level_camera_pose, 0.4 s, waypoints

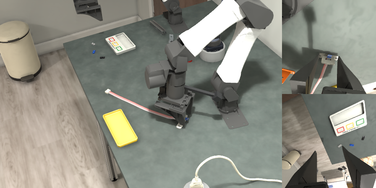R -256 834 1476, 0 100 3, 25 2 -97, 75. L 64 924 914, -8 100 3, -44 -1 -90, 54. Camera 950, -6 66 75, 100 9 0
R436708619500600503525502403075 L516731479492600503456499410054

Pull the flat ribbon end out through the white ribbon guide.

L518731477487599505456499410054
